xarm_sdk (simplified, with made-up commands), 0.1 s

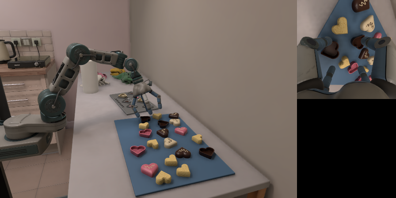R 698 -81 82, 26 -36 -90, -19 -93 31, 108, tips 0 -63 158, 63 0 157, 0 63 157, -63 0 158. Base. Camera 394 -1010 517, 29 89 -35, 95 -30 1
arm.set_servo_cartesian([698.4, -80.7, 81.6, 160.8, -17.9, -5.6])
arm.set_gripper_position(570)
arm.move_thumb(0.0, -63.3, 157.7)
arm.move_index(63.4, 0.0, 157.5)
arm.move_middle(0.0, 63.2, 157.4)
arm.move_ring(-63.3, 0.0, 157.8)
base.move(0.0, 0.0, 0.0)

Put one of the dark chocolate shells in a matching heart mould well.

arm.set_servo_cartesian([705.0, -87.7, 70.4, 160.8, -17.9, -5.6])
arm.set_gripper_position(571)
arm.move_thumb(0.0, -63.1, 157.7)
arm.move_middle(0.0, 63.6, 157.4)
